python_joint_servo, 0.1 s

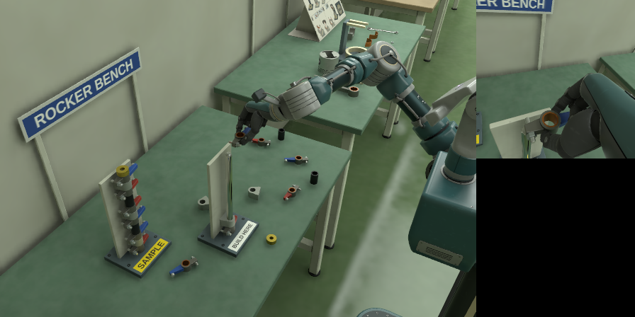R joints 128 7 -97 86 78 -89 124, 582 121 1112, 36 30 -88, 77 -64 9, 14, tips 16 26 124, 15 65 125, 7 45 63, -10 43 56, -22 42 51. Torso joints 543. Base. Camera 96 978 1825, 39 -67 -63, -87 -50 0
arm.servo_j([2.232, 0.128, -1.698, 1.495, 1.363, -1.545, 2.167])
arm.gripper.move(0.014)
arm.move_thumb(0.016, 0.026, 0.124)
arm.move_index(0.015, 0.065, 0.125)
arm.move_middle(0.007, 0.045, 0.063)
arm.move_ring(-0.010, 0.043, 0.056)
arm.move_little(-0.022, 0.042, 0.051)
torso.move(0.543)
base.move(0.000, 0.000, 0.000)

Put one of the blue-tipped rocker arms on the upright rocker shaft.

arm.servo_j([2.208, 0.048, -1.709, 1.398, 1.345, -1.527, 2.165])
arm.gripper.move(0.000)
arm.move_thumb(0.018, 0.045, 0.119)
arm.move_index(0.018, 0.049, 0.120)
arm.move_little(-0.021, 0.042, 0.051)
